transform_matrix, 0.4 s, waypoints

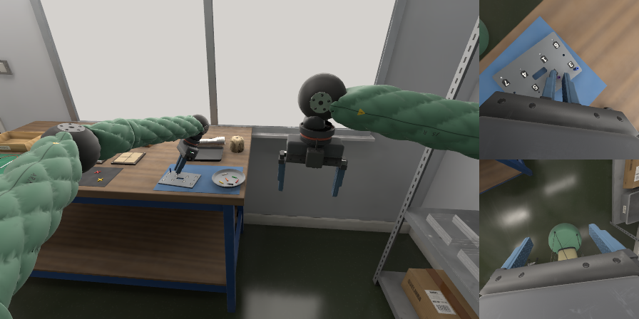R 639 -49 230, 0 0 -100, 0 -100 0, 110. L 975 442 29, -32 40 -86, 79 62 0, 13. Camera 156 18 553, 86 17 -47, 19 -98 0
right matrix: 1.000 0.000 -0.002 0.639 0.000 -1.000 -0.002 -0.049 -0.002 0.002 -1.000 0.230; gripper: 0.110
left matrix: -0.531 0.787 -0.316 0.975 0.680 0.618 0.396 0.442 0.506 -0.004 -0.862 0.029; gripper: 0.013

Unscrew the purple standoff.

right matrix: 1.000 0.000 -0.001 0.639 0.000 -1.000 -0.001 -0.048 -0.001 0.001 -1.000 0.230
left matrix: -0.327 0.926 -0.189 0.974 0.800 0.378 0.467 0.443 0.504 0.002 -0.864 0.029; gripper: 0.019
